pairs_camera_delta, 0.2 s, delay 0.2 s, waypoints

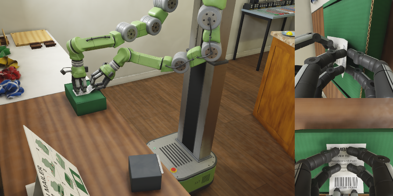R -369 -41 1480, -5 88 48, -49 -44 75, 12, tips 18 -15 143, 18 13 143, -18 13 143, -18 -14 143. L -303 -68 1510, -73 68 5, 54 53 66, 0, tips 18 12 145, 18 -2 142, -18 -5 143, -18 9 145. Base. Camera 800, 3 -87 -50

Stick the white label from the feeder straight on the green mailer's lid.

R: position x=+2 y=+14 z=+14 rotation rx=+1.1 ry=+0.8 rz=-0.5 grip=+11 thumb thumb_x=+1 thumb_y=-5 thumb_z=+3 index index_x=+0 index_y=+6 index_z=+3 middle middle_x=+0 middle_y=+6 middle_z=+3 ring ring_x=+0 ring_y=-6 ring_z=+3 | L: position x=+11 y=-8 z=+4 rotation rx=+0.4 ry=+0.2 rz=+0.1 thumb thumb_x=+0 thumb_y=+0 thumb_z=+0 index index_x=+0 index_y=-4 index_z=+2 middle middle_x=+0 middle_y=-2 middle_z=+2 ring ring_x=+0 ring_y=-1 ring_z=-1 | base forward=+0 left=+1 turn_left=+0.0
